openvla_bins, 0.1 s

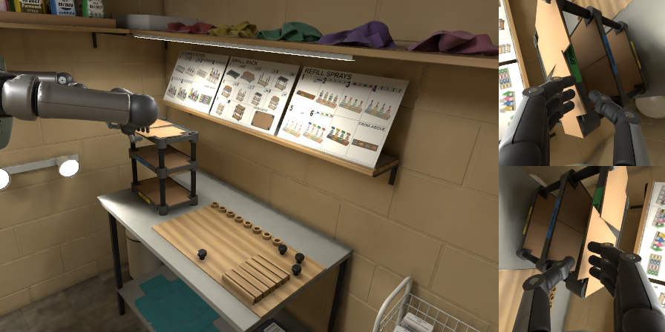R -477 -143 1474, 15 28 95, 23 -94 25, 21, tips 0 -20 145, 23 18 146, 0 18 146, -23 18 147. L -602 -203 1608, 75 59 30, -65 73 21, 20, tips 0 20 145, 23 -18 146, 0 -18 146, -23 -18 146. Base. Camera 1619, 6 -93 -37

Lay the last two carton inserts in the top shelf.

125 124 133 121 127 127 40 128 128 128 128 128 128 128 128 128 128 128 128 133 127 125 129 126 133 41 128 128 128 128 128 128 128 128 128 128 128 128 128 128 128
